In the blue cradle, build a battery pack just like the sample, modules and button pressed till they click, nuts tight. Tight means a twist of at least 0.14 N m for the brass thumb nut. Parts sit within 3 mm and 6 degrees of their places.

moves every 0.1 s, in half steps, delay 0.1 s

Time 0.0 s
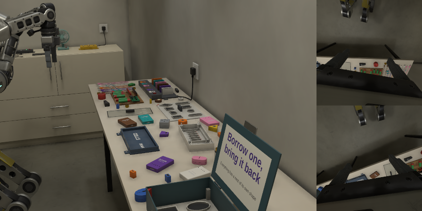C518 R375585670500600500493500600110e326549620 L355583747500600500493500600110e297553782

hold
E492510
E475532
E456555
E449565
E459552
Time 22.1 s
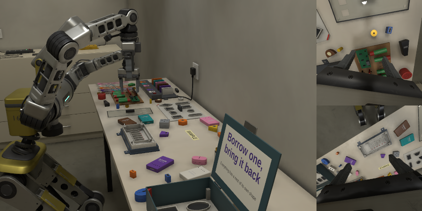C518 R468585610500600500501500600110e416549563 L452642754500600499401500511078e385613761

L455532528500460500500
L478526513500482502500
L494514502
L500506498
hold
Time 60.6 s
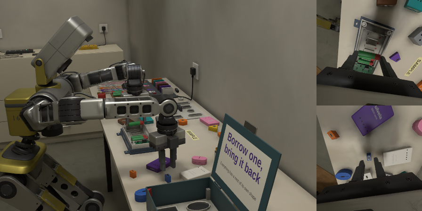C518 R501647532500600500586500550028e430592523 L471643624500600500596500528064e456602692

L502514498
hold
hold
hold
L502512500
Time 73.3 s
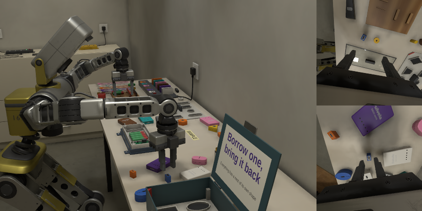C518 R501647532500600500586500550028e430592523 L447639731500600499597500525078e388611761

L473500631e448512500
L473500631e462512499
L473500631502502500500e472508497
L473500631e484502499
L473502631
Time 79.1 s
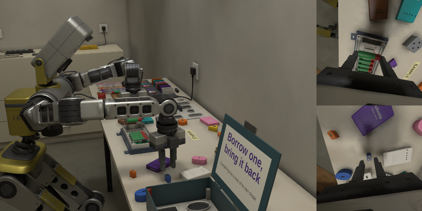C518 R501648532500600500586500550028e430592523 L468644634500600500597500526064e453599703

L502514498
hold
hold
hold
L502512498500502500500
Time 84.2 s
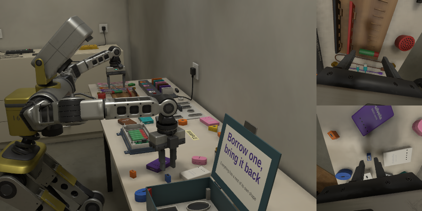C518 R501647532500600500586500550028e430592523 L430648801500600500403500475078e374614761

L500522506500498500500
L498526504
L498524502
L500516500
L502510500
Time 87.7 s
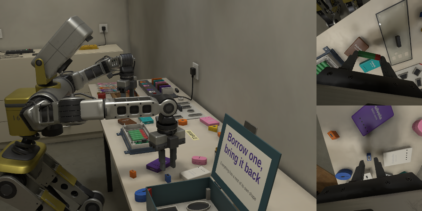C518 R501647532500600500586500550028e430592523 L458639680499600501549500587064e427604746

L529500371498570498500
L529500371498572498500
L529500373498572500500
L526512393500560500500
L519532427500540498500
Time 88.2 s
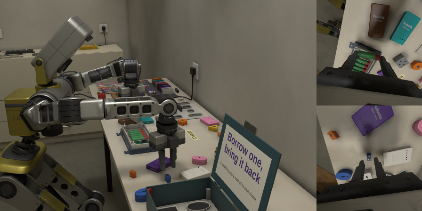C518 R501647532500600500586500550028e430592523 L466639646499600500592501538064e449601717

L511538462498520498500e513514467
L505528486498508500500e504508492
L502514498
hold
hold
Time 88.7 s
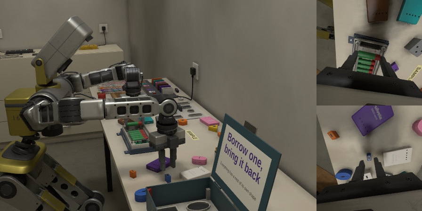C518 R501647532500600500586500550028e430592523 L467646638500600500597500524064e453603708

hold
L498512502
L498526502500498500500
L498532502
L500530502
L500522500
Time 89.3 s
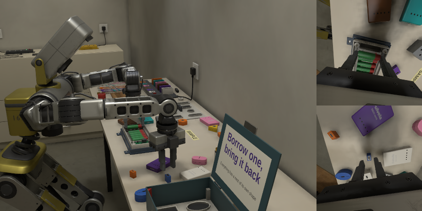C518 R501647532500600500586500550028e430592523 L467651639500600500597500525064e453606709

L500512500
L500506500
hold
hold
L500500500
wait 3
L500500500500500500510
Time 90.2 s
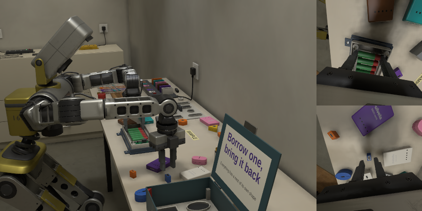C518 R501647532500600500586500550028e430592523 L467654638500600500597500525064e453607709

L500500500500500500506
hold
hold
L500494500
L500478500
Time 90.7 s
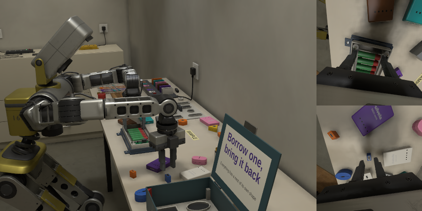C518 R501647532500600500586500550028e430592523 L467654639500600500597500525070e453607709

L498456510500496500500
L495432532500482500500
L492430564500462500500
L490458600500442500500
L487488625500428500500e442498608
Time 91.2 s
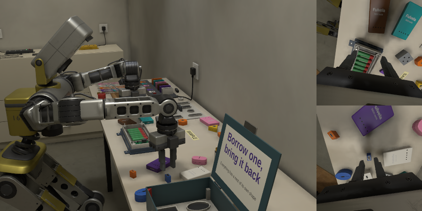C518 R501647532500600500586500550028e430592523 L466640648500600500590500544070e450602715

L485500633500424500500e428500609
L485500633500424500460
L483500633500424502460
L483500633500422502467
L485500633502422502500
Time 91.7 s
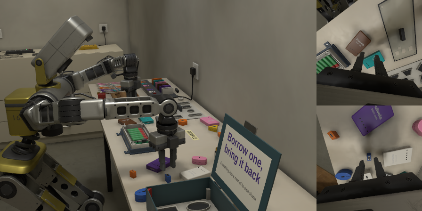C518 R501647532500600500586500550028e430592523 L462639684500600499538501592020e430603743

L487500633502424500500
L485500633502424500500
L485502633500424500500
L485500633500424502500
L485500631502424502500
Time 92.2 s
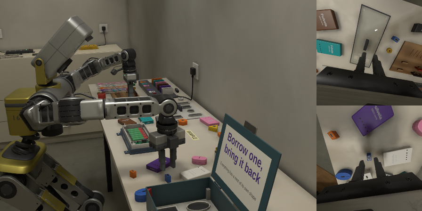C518 R501647532500600500586500550028e430592523 L458639721500600499467501594020e403608758

L485500631502424500500
L487500633502424500500
L485500633502424500500
L485500633502424500500
L487500633502424500500
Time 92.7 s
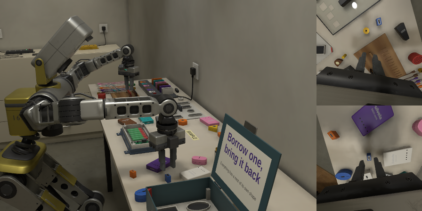C518 R501647532500600500586500550028e430592523 L453639757500600500412500548020e388611761

L487500633500424500500
L487500633502424500500
L488510617502432500500
L495534580502452500500
L500544546502474500500
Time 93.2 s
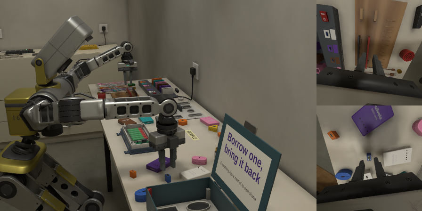C518 R501647532500600500586500550028e430592523 L449641790500600499402500482020e388611761

L503534520502490500500
L502516504
L502506498
hold
hold
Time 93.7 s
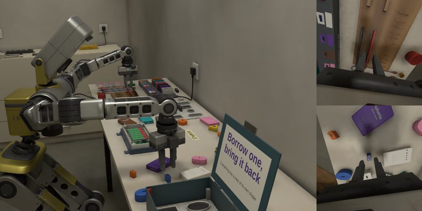C518 R501647532500600500586500550028e430592523 L449647794500600500403500475020e388612761

hold
L500508498
L502516496
L500520498
L500520500
L500514500
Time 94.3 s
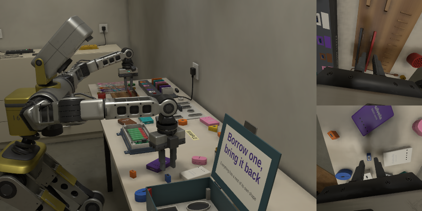C518 R501647532500600500586500550028e430592523 L449651794500600500403500475020e387612761

L500508498
hold
hold
hold
L502500500500502500480
hold
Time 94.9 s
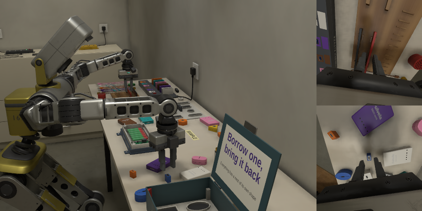C518 R501647532500600500586500550028e430592523 L449652794500600500403500475020e387612761

hold
hold
hold
hold
L500490500
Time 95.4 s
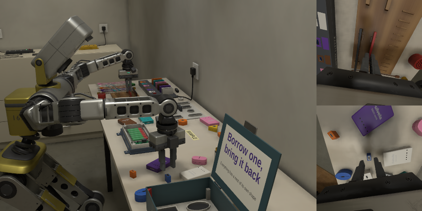C518 R501647532500600500586500550028e430592523 L449652794500600500403500476005e387612761

L500474500
L502450488500506500500
L505424468500516500500
L512430436500534500500
L518464399500554500500
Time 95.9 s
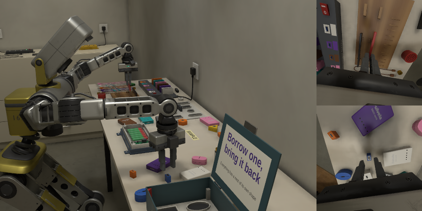C518 R501647532500600500586500550028e430592523 L451638786500600500401500489005e389611761

L523490377500568500500
L523500369500572500500
L523502369498572502500
L525502369498570502500
L525502367498570500500
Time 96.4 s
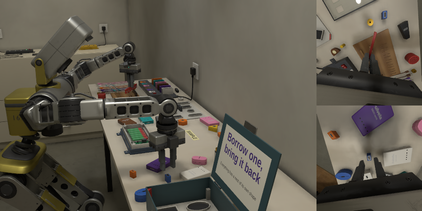C518 R501647532500600500586500550028e430592523 L456637756500600501411500546005e390611761

L525502367498572500500
L525502367498572500500e563492484
L525502367498572502500e573488479
L525500369498570500500e581486471
L525502369498570500500
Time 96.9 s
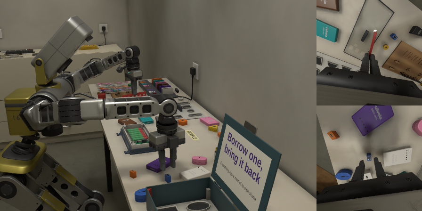C518 R501647532500600500586500550028e430592523 L463637720500600501459499591005e406610758

L525500369498570500500e586478455
L523500369498570500500e584464445
L523500371500570500500e584464435
L525500371500570500500e585478425
L525500371498570500500e577472417
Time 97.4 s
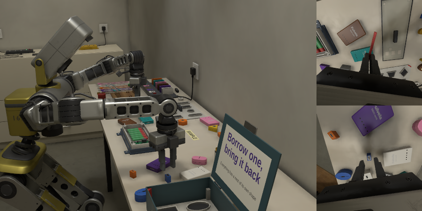C518 R501647532500600500586500550028e430592523 L470637684500600501524499597005e429603744

L525500371498570500500e571472407
L525500371498570498500e566482397
L525500369498570498500e558492394
L525500371500570500500e550494384
L525500371500570500500e539496378
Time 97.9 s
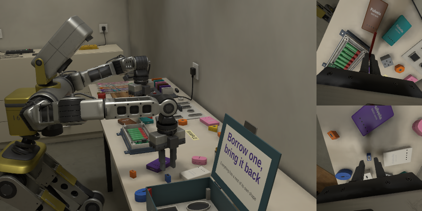C518 R501647532500600500586500550028e430592523 L476637649500600500579500561005e448598717

L520512391498558498500
L513532425498540498500
L509538462500522498500
L506528488500508500500
L502512500
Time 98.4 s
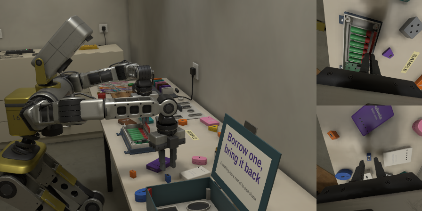C518 R501648532500600500586500550028e430592523 L480643628500600501597500525005e455600694

hold
L500502500
hold
L500500500
L500504500
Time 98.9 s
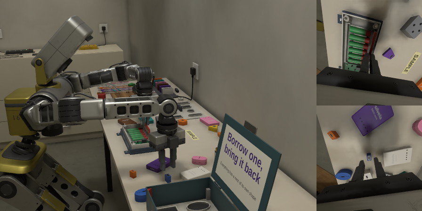C518 R501647532500600500586500550028e430592523 L480644628500600500597500525005e455601694

L500512502
L500518502
L500518502
L498514500
L496508500
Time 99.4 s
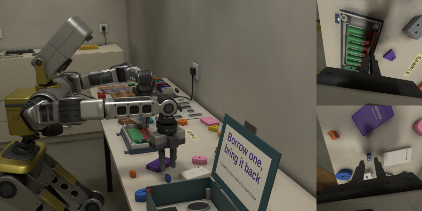C518 R501647532500600500586500550028e430592523 L480648628500600500597500525005e456603695

L496504500
L498504500
L500506500
L500508500
L500508500
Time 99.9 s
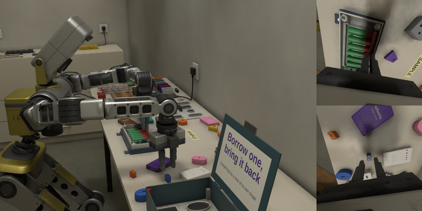C518 R501647532500600500586500550028e430592523 L479649628500600500597500525005e456604695

hold
hold
hold
L500498500500500500510
L500498500500500500505
hold
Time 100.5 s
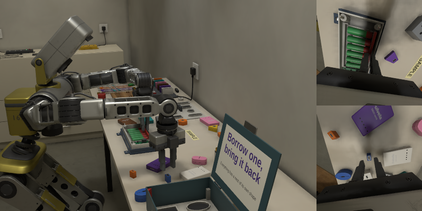C518 R501647532500600500586500550028e430592523 L479650628500600500597500525015e456604695

hold
L500490500
L500472502
L497466528500486500500
L491474574500460500500e485482571
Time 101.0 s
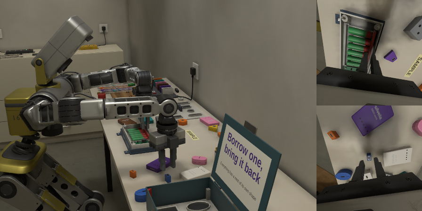C518 R501647532500600500586500550028e430592523 L479647628500600500597500525010e456603695

L486484613500440500500e472488607
L483492631500430500500e461498620
L481498635500428500500e449502620
L481500637500426500500
L481500637500426502510
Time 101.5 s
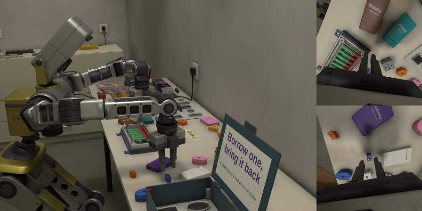C518 R501647532500600500586500550028e430592523 L476643657501600500570500571010e447601722

L481500637500428502500
L481500635502428502500
L483500635502428500500
L483498635500428500500e408512566
L483498637500428500500e410508553
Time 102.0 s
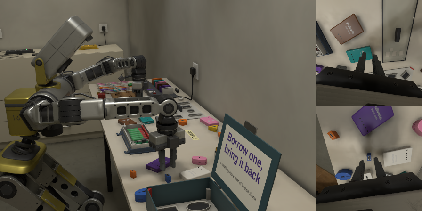C518 R501648532500600500586500550028e430592523 L471643694500600500509500600020e425605747

L483498635500428502500
L483500635502428502500
L483500635502428500500
L483498635502428500500
L481498635500428500500
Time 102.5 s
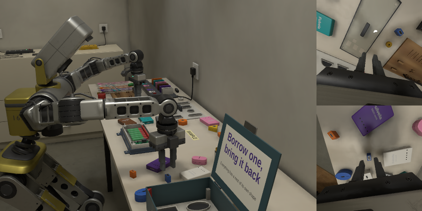C518 R501647532500600500586500550028e430592523 L466643731500600500443500582020e403608758

L483500635500428500500
L483500635502428500500
L483498635502428500500
L483498635502428500500
L485498637502428500500
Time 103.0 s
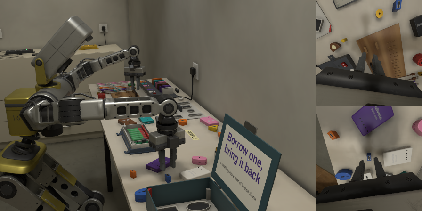C518 R501647532500600500586500550028e430592523 L461642768500600499404500528020e393611761

L489506621502436500500
L491520590502452500500
L496524556502470500500
L501520524502488500500
L504512504
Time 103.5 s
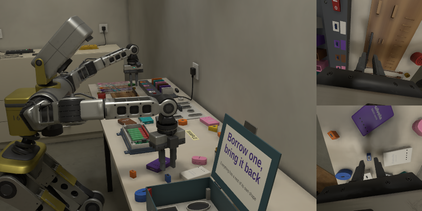C518 R501647532500600500586500550028e430592523 L457646796500600499403500476020e398610760

hold
hold
hold
L500510500
L500520500
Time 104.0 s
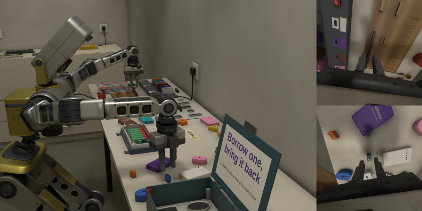C518 R501647532500600500586500550028e430592523 L457647796500600500403500475020e398610760

L502522500
L502520498
L500514498
L500508500
hold
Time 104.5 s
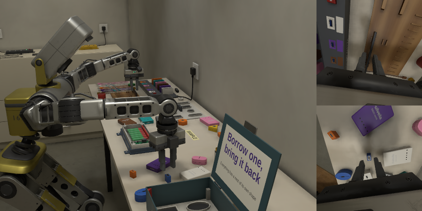C518 R501647532500600500586500550028e430592523 L458652796500600500403500475020e397611760

hold
L500500500
hold
L500500500500500500480
hold
hold
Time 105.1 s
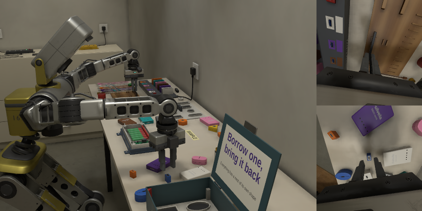C518 R501647532500600500586500550028e430592523 L458652796500600500403500475005e397611760

hold
L500498500
L500482500
L500460496500502500500
L501434476500514500500
L502422448500526500500
